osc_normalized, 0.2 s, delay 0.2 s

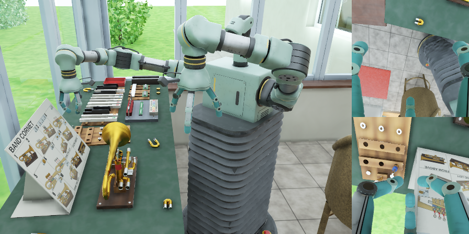R 556 -492 200, 0 0 -100, 87 50 0, 28, tips 0 -22 147, 19 11 147, -19 11 147. L 516 152 361, 0 0 -100, 0 -100 0, 142, tips 0 82 147, 71 -41 147, -71 -41 147. Base. Camera 1134 663 735, -66 -62 -43, -69 73 0

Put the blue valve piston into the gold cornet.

[-0.006, -0.044, -0.170, 0.000, 0.000, 0.000, 0.61, 0.000, 0.000, 0.000, 0.000, 0.000, 0.000, 0.000, 0.000, 0.000, 0.000, 0.000, 0.000, 0.000, 0.000, 0.000, -1.00, 0.000, 0.000, 0.000, 0.000, 0.000, 0.000, 0.000, 0.000, 0.000, 0.000, 0.000, 0.000]
